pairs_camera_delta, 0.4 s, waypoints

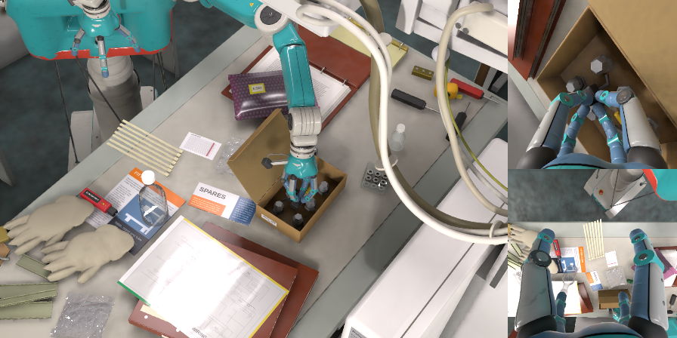R -347 -280 1748, -1 57 82, 100 -7 6, 126, tips 0 -73 123, 72 0 123, 0 72 123, -72 0 123. L 112 70 1874, -4 86 51, -85 -30 44, 16, tips 0 15 122, 8 0 120, 0 -14 122, -10 0 121. Camera 1631, 1 -57 -82

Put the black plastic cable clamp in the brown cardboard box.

R: position x=+0 y=+0 z=+0 | L: position x=+0 y=+7 z=+11 rotation rx=-0.1 ry=+0.0 rz=+0.0 grip=-15 thumb thumb_x=+0 thumb_y=-7 thumb_z=-3 index index_x=-3 index_y=+0 index_z=-2 middle middle_x=+0 middle_y=+9 middle_z=-4 ring ring_x=+6 ring_y=+0 ring_z=-3
